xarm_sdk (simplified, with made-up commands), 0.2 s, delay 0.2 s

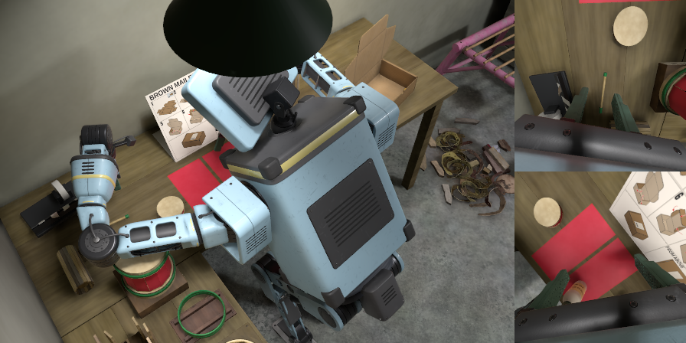R 437 38 183, 16 26 -95, 85 -52 0, 110. L 501 380 184, 1 -1 -100, -94 35 -1, 40. Base. Camera -534 671 1531, 46 -38 -81, -67 -75 -3
right.set_servo_cartesian([437.0, 37.6, 182.7, -179.9, -17.6, 58.7])
right.set_gripper_position(847)
left.set_servo_cartesian([500.8, 379.9, 183.9, -179.5, -0.2, -110.5])
left.set_gripper_position(312)
base.move(0.0, 0.0, 0.0)

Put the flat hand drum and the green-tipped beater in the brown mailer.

right.set_servo_cartesian([436.6, 36.9, 182.9, -180.0, -17.7, 58.7])
left.set_servo_cartesian([500.4, 379.1, 184.2, -179.6, -0.2, -110.5])
base.move(34.0, 36.5, 7.5)
